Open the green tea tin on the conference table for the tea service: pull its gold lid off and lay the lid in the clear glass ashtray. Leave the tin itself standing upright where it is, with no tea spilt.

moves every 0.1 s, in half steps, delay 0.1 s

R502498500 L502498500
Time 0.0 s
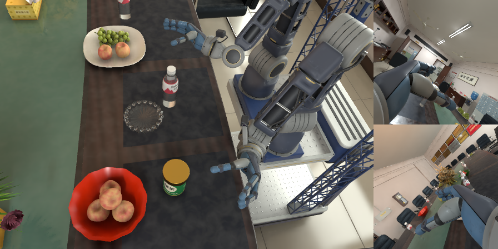C556 R501652438403492475475498597081t513490603i518589604m503590605r489590602e600607463 L538652313415487449448533579081t513510603i518411604m503411605r489410602e605608388

Lt500501500i500498500
Lt500507497i500492496m500495498r500498499
Lt500514493i500486492m500490494r500492496
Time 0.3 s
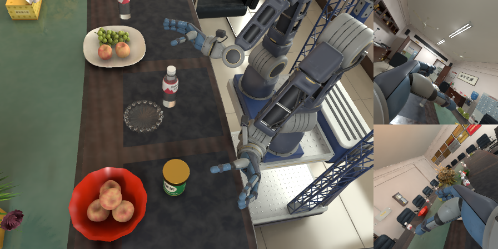C556 R501652438403492475475498597081t513490603i518589604m503590605r489590602e600607463 L538652313415487449448533579081t513511603i518411604m503410605r489410602e605608388

Lt499517489i500481487m500482488r500488493
Lt500515488i500485489m500487490r500482487
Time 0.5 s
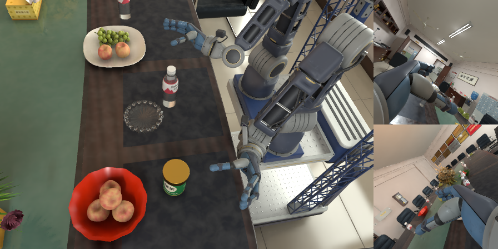C556 R501652438403492475475498597081t513490603i518589604m503590605r489590602e600607463 L538652313415487449448533579081t513519600i518404601m503404602r489405600e605608388

Lt499509492i500490491m500491493r500487490
Lt501504495m500494495
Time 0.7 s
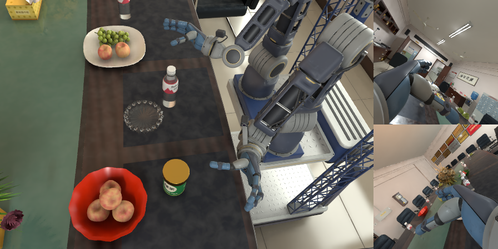C556 R501652438403492475475498597081t513490603i518589604m503590605r489590602e600607463 L538652313415487449448533579081t512529592i518393593m503394595r489395593e605608388

Lr500496497
hold
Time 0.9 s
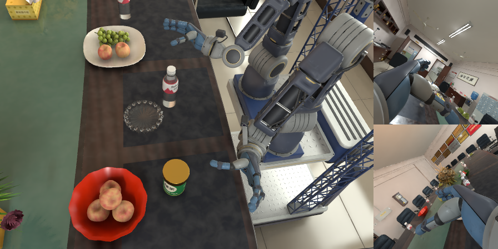C556 R501652438403492475475498597081t513490603i518589604m503590605r489590602e600607463 L538652313415487449448533579081t513531590i518390590m503391592r489391589e605608388

Rt500499500i500502500
Rt500493497i500508496m500505498r500502499
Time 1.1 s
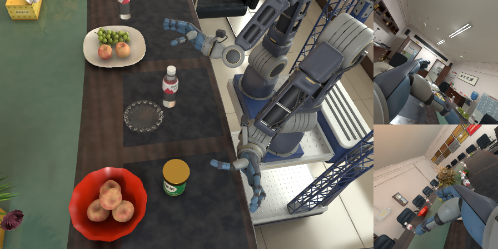C556 R501652438403492475475498597081t513490603i518589604m503590605r489590602e600607463 L538652313415487449448533579081t513531589i518390590m503389591r489389588e605608388

Rt500486493i500514492m500511494r500508496
Rt499483489i500518488m500516489r500512493
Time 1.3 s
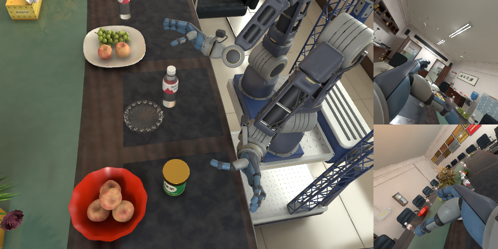C556 R501652438403492475475498597081t513487602i518591603m503592604r489591602e600607463 L538652313415487449448533579081t513531589i518390590m503389591r489389588e605608388

Rt498486489i500515489m500516488r500518487
Rt499491491i500511491
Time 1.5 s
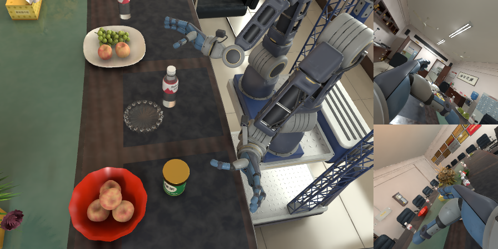C556 R501652438403492475475498597081t512475596i518602598m503602598r489599597e600607463 L538652313415487449448533579081t513531589i518390590m503389591r489389588e605608388

Rt501496495i500506493m500506495
Ri500503496r500504497
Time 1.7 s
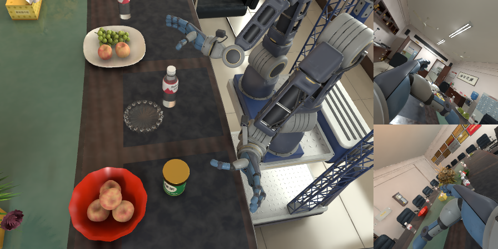C556 R501652438403492475475498597081t511470590i518608592m503609592r489609590e600607463 L538652313415487449448533579081t513531589i518390590m503389591r489389588e605608388

Lt499500500i500502501m500501501r500502501
R497500493502496498500 L497502497500504498500t499499502i500503502r500503502
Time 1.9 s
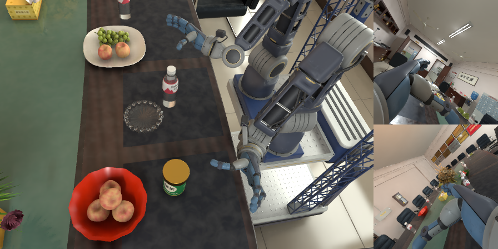C556 R501652438403492475475498597081t513469589i518610590m503610591r489611588e600607463 L538652313415487449448533579081t513531589i518390590m503389591r489389588e605608388

R492502480505490497500 L490510492501510494500t499495504i500504503m500502501
R486506460509482494500 L483524486502518490500t500498502i500501501m500501500
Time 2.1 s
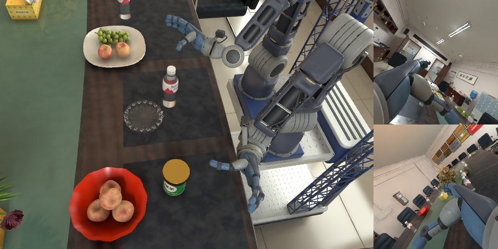C556 R500653437404493473473498596081t513469589i518610590m503610591r489611588e600607463 L537653312414489451450533580081t512530590i518392591m503390591r489391589e605608387

R483512443516476491500 L477538483503528486500t500495504i500503502m500502501
R487518434519472490500 L479550485503532484500t500501499i500501500m500500501
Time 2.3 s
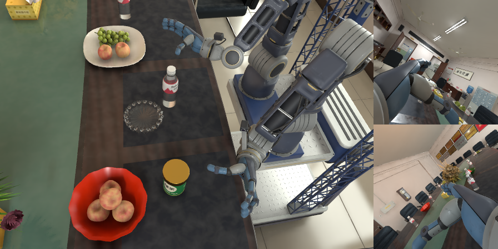C556 R498654431406497466466494594081t513469589i518610590m503610591r489611588e599607462 L534656311410493458458535584081t512528592i518393592m503391592r489392590e606608383

R495522429517470487500 L486556491504532482500t500497502i500503502m500501501
R500526431517468487500 L492560498504532482500t500502498i500498499
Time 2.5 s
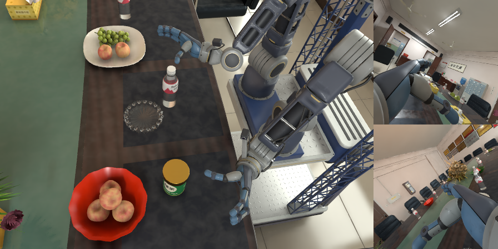C556 R497656424410504456456490589081t513469589i518610590m503610591r489611588e597607461 L531662309405499469470536589081t512527592i518395593m503391592r489392590e608610375

R506528432519468490500 L498560502504532482500
R510532433519470490500 L499560504504532482500
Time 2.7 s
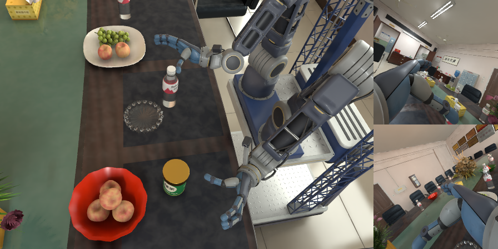C556 R497660416416511447446486583081t513469589i518610590m503610591r489611588e596607460 L530669310402506480483536592081t513527592i518394593m503392593r489392590e610612369

R514532433517470487500 L501558506504534482500e530524445
R516534436517470487500 L500558508504534482500t500501500e532526447
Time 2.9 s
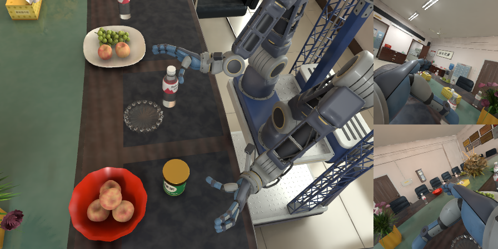C556 R498664408423518439436483575081t513469589i518610590m503610591r489611588e594607458 L530676311401512492497535593081t512528591i518393592m503392593r489392590e612614363

R517536438517470487500 L502558511504532482500e529526451
R519538441519470488500 L501558513504532482500
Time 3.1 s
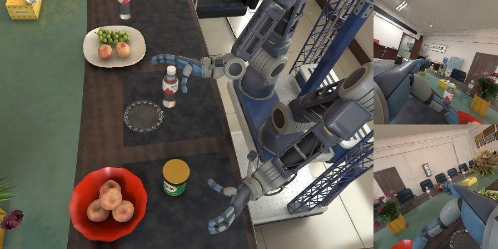C556 R500668401431526432428482567081t513469589i518610590m503610591r489611588e593608458 L530683312402519504511534593081t512529591i518393592m503392593r489392590e616617357

R519538441519470490500 L503558513504532482500
R521540441517470489500 L503556513502532482500
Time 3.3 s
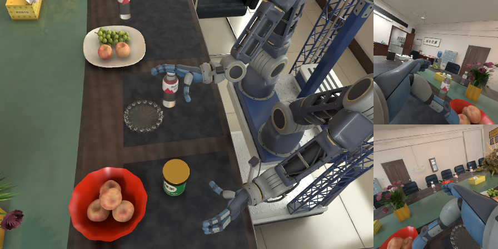C556 R502672394440533427420481557081t513469589i518610590m503610591r489611588e592608456 L530689313404525516524531592081t512529591i518393592m503392593r489392590e618620352

R520544443517470487500 L501556516502532482500
R520544445517470487500 L499556516504532482500
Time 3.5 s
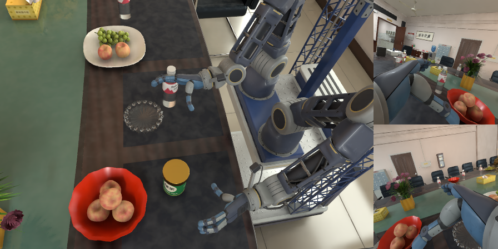C556 R504677388450540423413481547081t513469589i518610590m503610591r489611588e590608454 L530696315409531527536529589081t512529591i518393592m503392593r489392590e620623347

R520546445519470488500 L498558518504534482500
R519548447519470490500 L498556520504534482500
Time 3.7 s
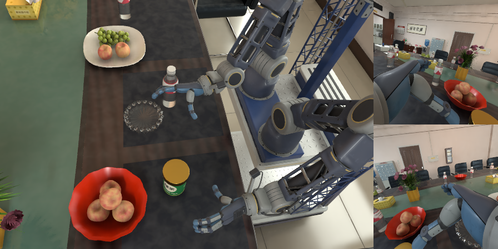C556 R506682381461548421408483535081t513469589i518610590m503610591r489611588e587609452 L530702317415536538548525584081t512529591i518393592m503392593r489392590e622626343

R519550449517470489500 L496556520504532482500
R516554452517470487500 L494556519504532482500
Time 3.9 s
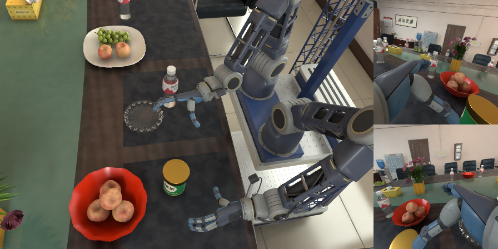C556 R509688375471554421404484524081t513469589i518610590m503610591r489611588e584609450 L530709320423541549560520578081t512529591i518393592m503392593r489392590e622630338

R514556454517470487500 L493556521504532482500
R513554460517472489500 L492550521502530482500
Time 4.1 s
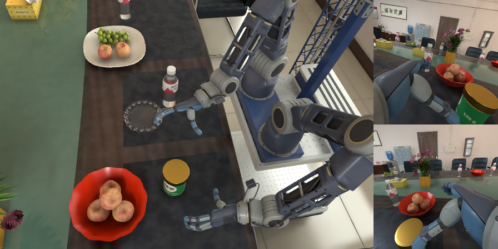C556 R511694370483561422401488512081t513469589i518610590m503610591r489611588e580611447 L529715322432544558570515570081t512529591i518393592m503392593r489392590e621633334

R509548469514476491500 L490542518501524484500
R505538477510482492500 L491530514502520488500
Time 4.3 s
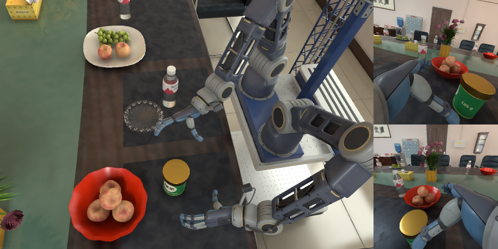C556 R512701366493566425400491502081t513469589i518610590m503610591r489611588e575612444 L528721324442548565578509562081t512529591i518393592m503392593r489392590e618636331

R503528484507488495500 L494522511502514492500
R502516492505492497500 L496512507501508496500
